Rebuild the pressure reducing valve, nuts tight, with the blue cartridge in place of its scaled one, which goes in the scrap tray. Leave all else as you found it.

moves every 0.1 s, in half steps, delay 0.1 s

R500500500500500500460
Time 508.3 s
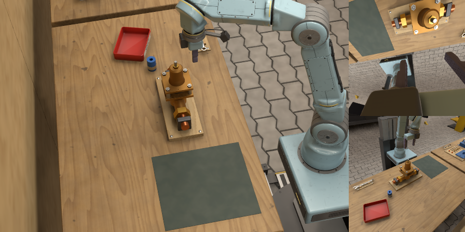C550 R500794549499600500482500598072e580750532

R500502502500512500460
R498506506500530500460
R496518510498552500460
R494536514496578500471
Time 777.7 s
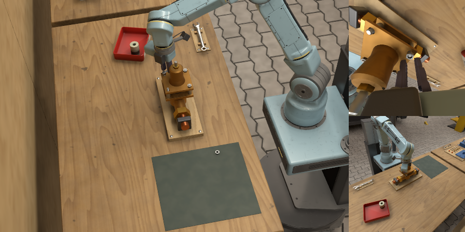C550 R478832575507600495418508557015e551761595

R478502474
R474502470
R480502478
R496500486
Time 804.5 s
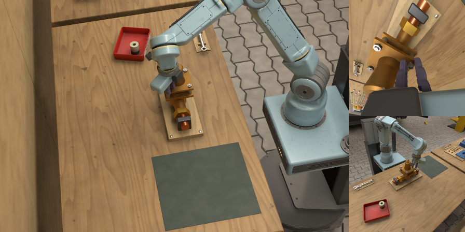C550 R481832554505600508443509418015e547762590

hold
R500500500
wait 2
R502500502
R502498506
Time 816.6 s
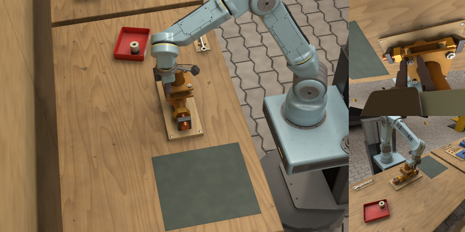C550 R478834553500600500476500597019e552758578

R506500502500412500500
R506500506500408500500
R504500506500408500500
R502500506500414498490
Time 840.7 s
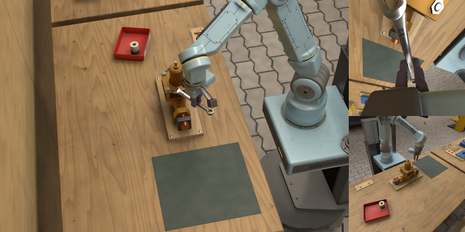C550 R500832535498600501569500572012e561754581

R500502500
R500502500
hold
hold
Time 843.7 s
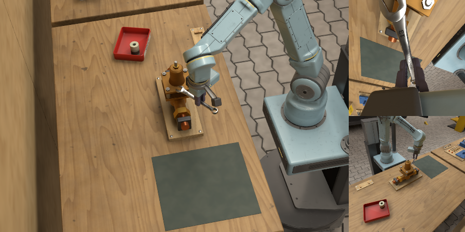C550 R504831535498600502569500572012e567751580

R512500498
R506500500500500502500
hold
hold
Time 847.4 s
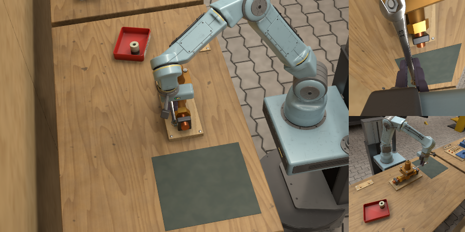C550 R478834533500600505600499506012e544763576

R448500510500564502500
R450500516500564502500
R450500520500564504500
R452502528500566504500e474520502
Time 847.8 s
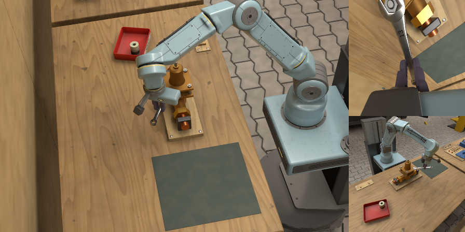C550 R467834535503600504590499456012e536768572

R454500532500566504500
R458500538500568502500
R462500542502566504500
R466502550502566504500
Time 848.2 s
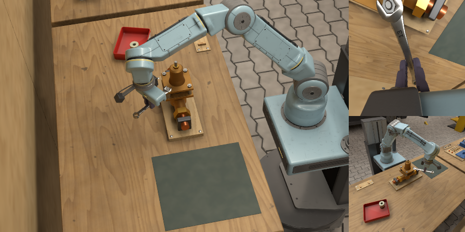C550 R460834541504600502561499421013e532772572

R470500552502564504500
R480500540502542502500
hold
hold
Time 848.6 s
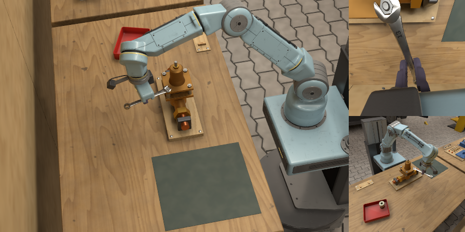C550 R457834546505600500537498407013e531773573

hold
R496500504504490502500
R498500492504474502500e500500500
R494500484502480502500e492506498
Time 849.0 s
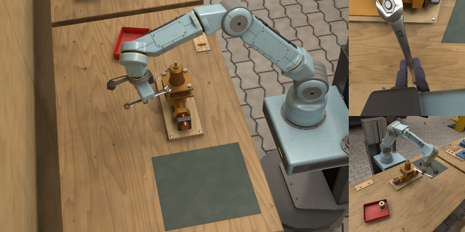C550 R457834545504600502543500410012e531773572

R486498480
R480498478
R482496482
R490498490
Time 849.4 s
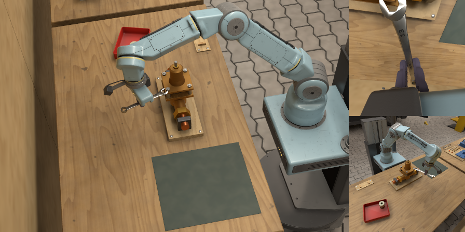C550 R454833541504600502549500413012e527776570

hold
hold
R500476500500496500500
R502448504500490500500
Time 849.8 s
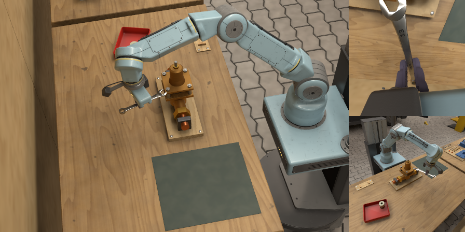C550 R453833540503600502549500413012e527776569

R508422516500468500500
R514412530500442500500e516484516
R518426540498422500500e518482528
R520448544500412498500e522480530
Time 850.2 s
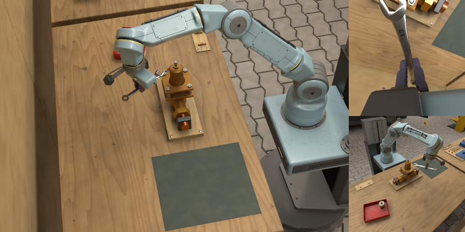C550 R456814546502600503580500439012e531772572

R520466544500408498500
R520476546500406500500
R522484548500402500500
R522490548500400500500
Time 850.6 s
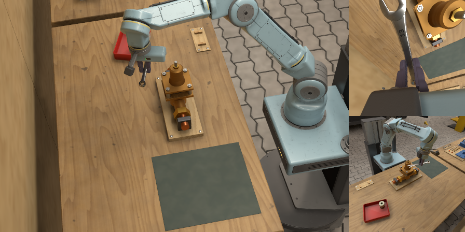C550 R460809555499600504600501498012e536769578

R522496548500400498500e530484546
R524498548500402498500e528488546
R522500546500402500500e530488542
R522500544500404500500
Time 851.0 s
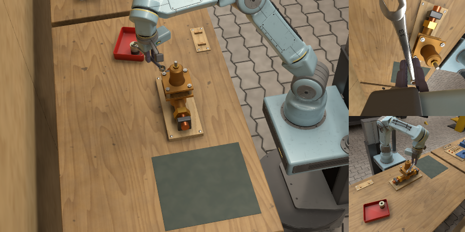C550 R465808567497600503567500574012e544764589

R522500546500406500500
R522500546500406500500
R522500544500406500500e526494540
R520502544500406500500e522498542
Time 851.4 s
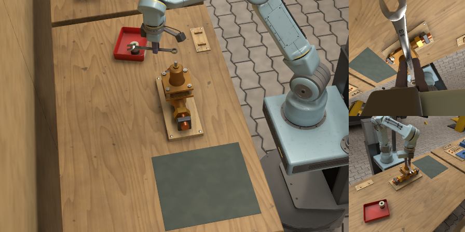C550 R470808577496600500502500600012e551762598

R522502546500408500500e522500538
R522502544500408500500e522502536
R522504544500406500500e522502538
R522508544498406500500
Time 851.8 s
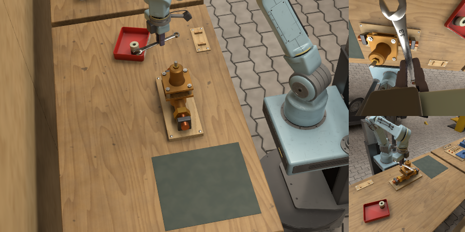C550 R474809587497600498437499578012e555762606

R522512546498406500500
R522520546500404500500
R524536548500400500500e518518550
R526554550500398500500e516526560
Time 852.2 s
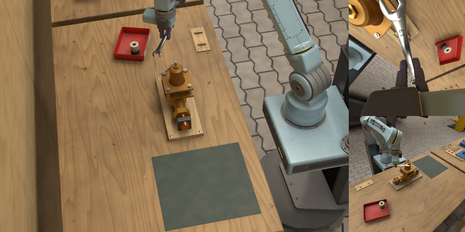C550 R479814597499600497401500515012e560764615

R520572542498418500500
R512580526498446500500
R506564512500472500500
R502538504
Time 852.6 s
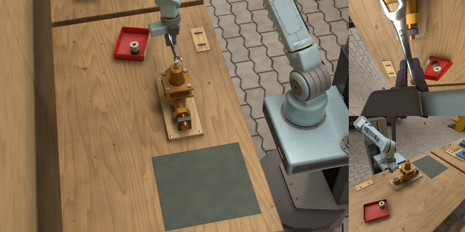C550 R482830604501600496404500471012e561770625

R500518498
R500510500
R500504500500500500500
R500502500
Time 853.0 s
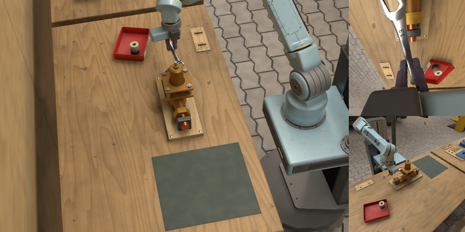C550 R482833604501600496405500470012e560771626

hold
hold
hold
R504502496498498500500
R508504490
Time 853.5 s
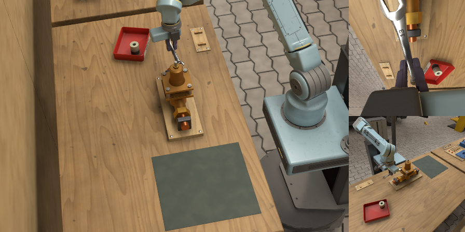C550 R482833603501600496405500470012e560771626

R508506488498500500500
R508504488
R508502488
R508500486
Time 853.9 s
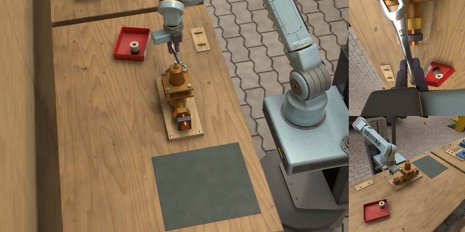C550 R484834601501600495405500470012e561770626

R508500486
R508498488e502500502
hold
R502500498
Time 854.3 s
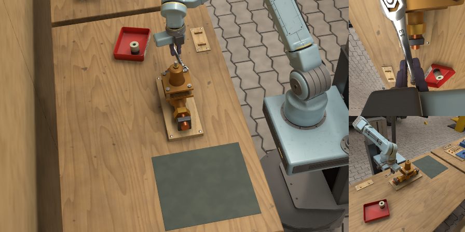C550 R486834598501600495405500470012e562770626

hold
hold
R520500504500526500500
R540500506500552500500
R550498502500562500500
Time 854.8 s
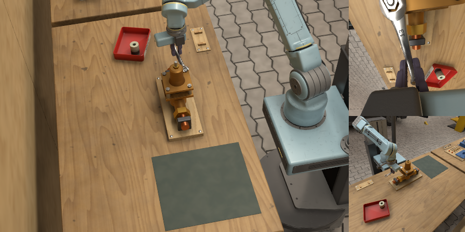C550 R489834599500600495401499483012e567767625

R550498496500562498500
R548498490500562498500e548466470
R546498484500562498500e544466466
R546498478500562498500e542464454
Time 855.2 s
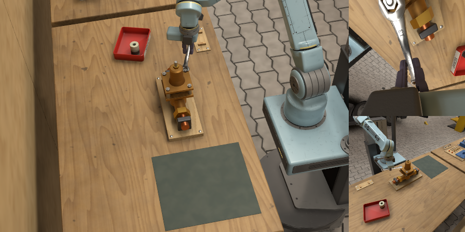C550 R499834598498600495404499529012e577759619

R544498472500564498500e542464444
R540498466500564500500
R538498462500562500500
R534498456500564498500
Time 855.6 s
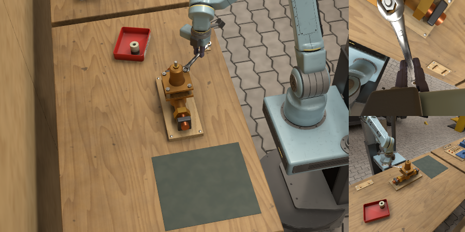C550 R508834593495600497428499569012e586752605

R528498452498564498500
R522498448498564498500
R518498444498564498500
R510498442498564498500
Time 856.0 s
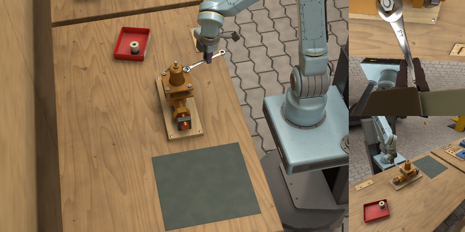C550 R513834584494600499467499594013e590747586

R506498444498560498500
R502498460498538500500
R500498476
hold
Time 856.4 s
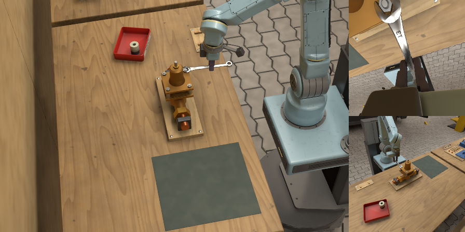C550 R515834577494600501500499600013e590746577

hold
R498498498498486500500e498500518
R502496510498472498500
R512496514498480498500
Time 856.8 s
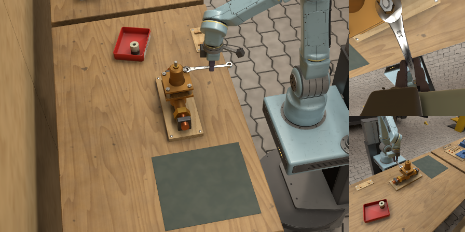C550 R515834578495600500492499600012e590746580

R520496512498492500500e509500390
R522498510
R520496510
R514496508
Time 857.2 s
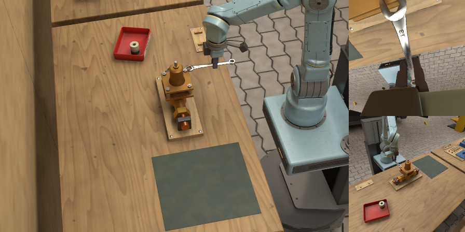C550 R519834581495600499486500599012e592746561

hold
hold
hold
R498494516500510502500
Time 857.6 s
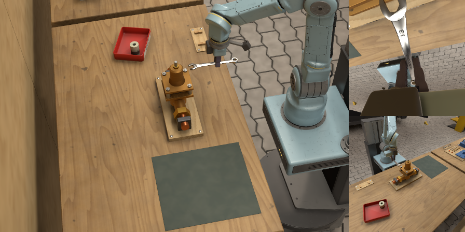C550 R520833581495600499486500599012e592746560

R494490532500520502500
R492500540500524500500
R492512540500526498500
R494514540500526500500
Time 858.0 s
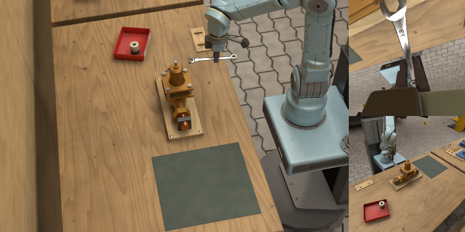C550 R519833588495600500501500600012e591746569

R494514540502526500500e505504612
R492518542502528500500e501510614
R486528566500540502500e485516598
R482538586500556500500e472520590
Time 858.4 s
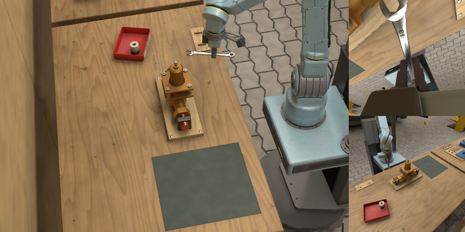C550 R517836596495600501519500598012e592747587

R479544602500566500500e466526584
R479546608502570500500e464530576
R481546610502572500500e462532572
R481548612500574500500e460536568
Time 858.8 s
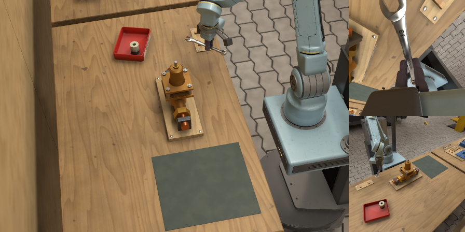C550 R512847620496600503567500575012e582754610

R479546610502572500500e460538562
R479544608502570500500
R486540590502558500500
R490536564502542500500
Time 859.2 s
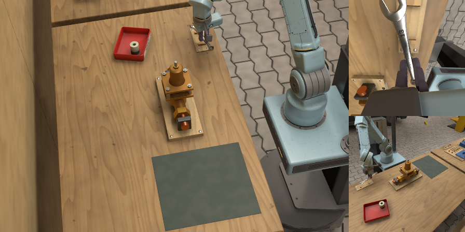C550 R508856641498600505593500536012e575761620

R494526534502522502500
R498518512500508502500
R500510502
R500504500
